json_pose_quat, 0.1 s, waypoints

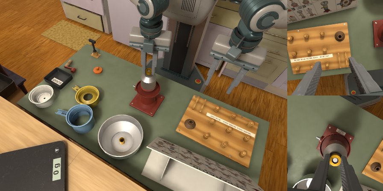R 540 60 210, 0 1 -100, -32 95 0, 24. L 511 311 246, 0 0 -100, 1 -100 0, 63. Base. Camera 970 275 716, -51 -28 -82, -50 87 2
{"right": {"position": [0.540, 0.060, 0.210], "rotation": [0.001, -0.165, 0.986, 0.002], "gripper": 0.024}, "left": {"position": [0.511, 0.311, 0.246], "rotation": [0.002, -1.000, -0.003, 0.000], "gripper": 0.063}, "base": [0.000, 0.000, 0.000]}

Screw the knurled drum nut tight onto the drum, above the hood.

{"right": {"position": [0.540, 0.059, 0.209], "rotation": [-0.001, 0.135, 0.991, -0.002], "gripper": 0.020}, "left": {"position": [0.511, 0.310, 0.246], "rotation": [-0.001, -1.000, -0.007, -0.002]}}
